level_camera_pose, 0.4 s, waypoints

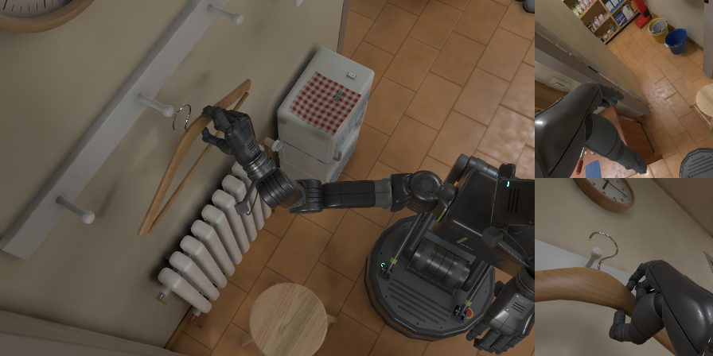R -185 981 514, -84 1 54, 16 -95 28, 21, tips 18 23 107, 17 72 108, 6 45 63, -10 43 56, -22 42 51. L 377 1054 121, 5 100 8, 52 -9 85, 96, tips 15 12 123, 21 -106 124, 4 -106 125, -13 -107 122, -28 -104 102. Camera 2447, -4 93 36, 100 5 0
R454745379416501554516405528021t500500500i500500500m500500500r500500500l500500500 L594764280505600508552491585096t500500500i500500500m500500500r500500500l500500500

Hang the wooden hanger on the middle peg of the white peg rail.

R445746385416502554515405527005t500516493i503485494r500500499l501499501
